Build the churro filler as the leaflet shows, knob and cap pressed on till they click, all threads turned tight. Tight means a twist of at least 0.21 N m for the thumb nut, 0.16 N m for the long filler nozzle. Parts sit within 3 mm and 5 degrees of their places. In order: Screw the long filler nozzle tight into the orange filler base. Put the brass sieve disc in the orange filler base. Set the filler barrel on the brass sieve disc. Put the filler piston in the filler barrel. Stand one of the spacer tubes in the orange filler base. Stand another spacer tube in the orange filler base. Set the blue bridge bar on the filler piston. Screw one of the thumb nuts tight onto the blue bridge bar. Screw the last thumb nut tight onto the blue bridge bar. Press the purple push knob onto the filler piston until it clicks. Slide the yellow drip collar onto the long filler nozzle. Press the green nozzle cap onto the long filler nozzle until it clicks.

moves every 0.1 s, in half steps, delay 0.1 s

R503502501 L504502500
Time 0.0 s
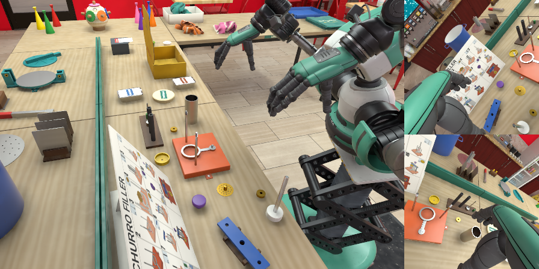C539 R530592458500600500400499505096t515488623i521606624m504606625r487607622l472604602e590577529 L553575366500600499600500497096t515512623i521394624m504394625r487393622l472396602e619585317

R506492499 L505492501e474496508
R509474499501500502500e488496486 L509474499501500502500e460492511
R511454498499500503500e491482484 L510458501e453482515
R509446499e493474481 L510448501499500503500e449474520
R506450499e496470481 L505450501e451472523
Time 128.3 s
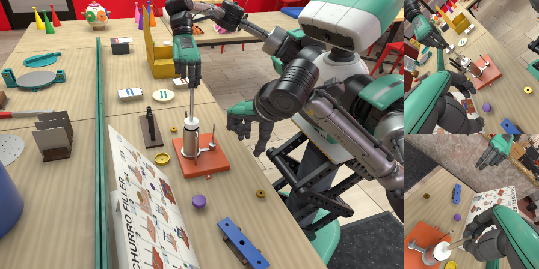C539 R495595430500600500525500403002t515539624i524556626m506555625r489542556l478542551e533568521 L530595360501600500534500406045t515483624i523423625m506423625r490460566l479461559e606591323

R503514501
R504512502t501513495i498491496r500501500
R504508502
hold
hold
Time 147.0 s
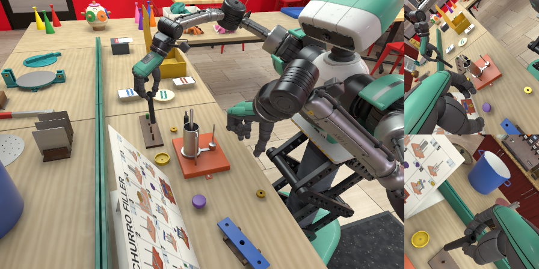C539 R460612440501600500424501435010t516534624i523560625m506558626r490541557l479541552e535567524 L530595360501600500534500406045t515483624i523423625m506423625r490460566l479461559e607591323

R587458438500482500500e494484462
R595460445498484501500e500476468
R599464452498484501500
R600468454500484500500t500511497i499495499m499494497
R594476460502486499500t500513496i499494498m499493497
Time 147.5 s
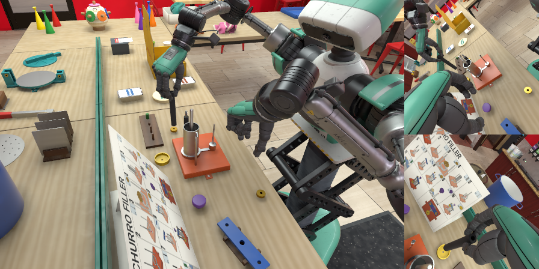C539 R482601423500600500435499424010t516534624i523560625m507558626r490543556l478542551e537560521 L530595360501600500534500406045t515483624i523423625m506423625r490460566l479461559e607591323

R581486465501488497500t500514496
R556500477499492498500
R530512488t500511496i499495498
R512514497t499509498i499496499m500494498
hold
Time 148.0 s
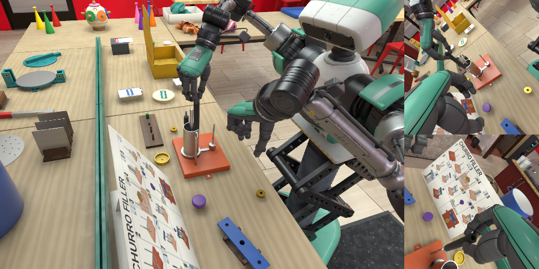C539 R499598415500600500442500418009t516535624i523560625m506558626r490543556l478542551e538557519 L530595360501600500534500406045t515483624i523423625m506423625r490460566l479461559e607591323

Rt499509497
Rm500495497
hold
R503504501e491504480
R501506502
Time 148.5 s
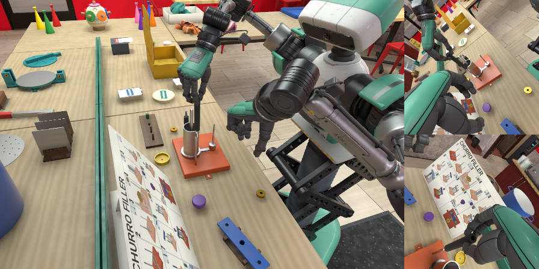C539 R499599415500600500442500418009t516534624i523560625m506558625r490543556l478542551e538557519 L530595360501600500534500406045t515483624i523423625m506423625r490460566l479461559e607591323

R502508503
R502508503
R502508503
R501508502
hold
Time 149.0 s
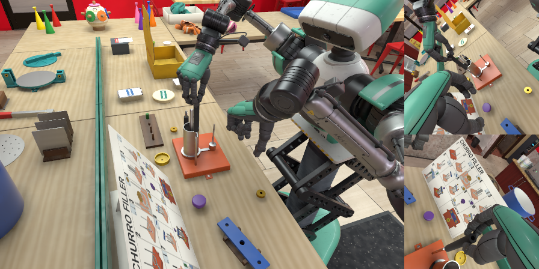C539 R498601415500600500442500418009t516534624i523560625m506558625r490543556l478542551e538557519 L530595360501600500534500406045t515483624i523423625m506423625r490460566l479461559e607591323

hold
hold
R505500501
R507502500
hold
R506502499
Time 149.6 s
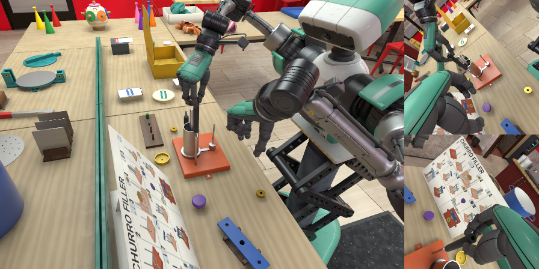C539 R498602415500600500442500418009t515534624i523560625m506558625r490543556l478542551e538557519 L530595360501600500534500406045t515483624i523423625m506423625r490460566l479461559e607591323

hold
R506502499
R504506500
R505510501
R504514502
